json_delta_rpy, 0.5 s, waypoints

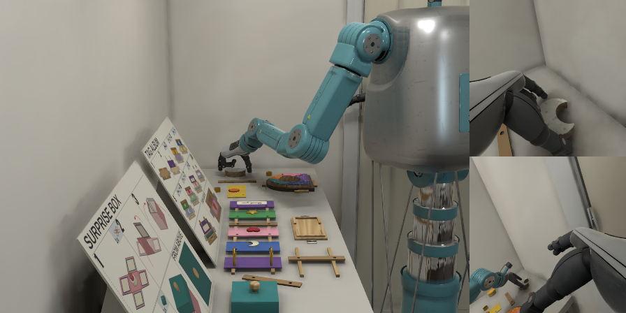R 332 40 228, 11 93 -35, 97 -3 24, 96, tips 15 -12 123, 21 106 124, 4 106 125. L 536 390 24, 43 -28 -86, -58 -81 -3, 58, tips 15 3 125, 15 -96 125, 6 -44 74. Base. Camera -1290 1220 552, 88 -40 -24, -42 -91 -2

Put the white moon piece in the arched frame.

{"right": {"position": {"x": 0.3, "y": 0.0, "z": 0.2}}, "left": {"position": {"x": 0.0, "y": 0.1, "z": -0.6}, "grip": 0.31, "thumb": {"thumb_x": 0.2, "thumb_y": -10.6, "thumb_z": 0.1}, "index": {"index_x": 0.0, "index_y": 10.9, "index_z": 0.1}, "middle": {"middle_x": 0.0, "middle_y": 0.0, "middle_z": 0.1}}, "base": {"forward": -0.2, "left": 0.0, "turn_left": 0.0}}
